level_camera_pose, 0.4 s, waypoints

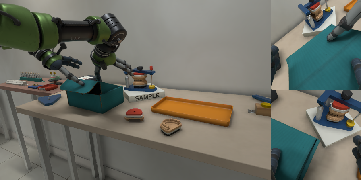R -99 144 722, 19 72 67, 98 -18 -9, 126, tips 0 -75 146, 12 74 147, -12 74 146. L -249 128 730, 65 58 49, 30 40 -87, 126, tips 0 75 145, 12 -74 146, -12 -74 147. Base. Camera 287, -2 29 96, 100 6 0
R475536430519572567598482491126t500500500i500500500m500500500 L438532433565558549530540413126t500500500i500500500m500500500 B500500500

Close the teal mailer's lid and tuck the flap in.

R476534431520573565598483489126t500499500i500499500 L436525430563557553534541415126t500498501m500501500
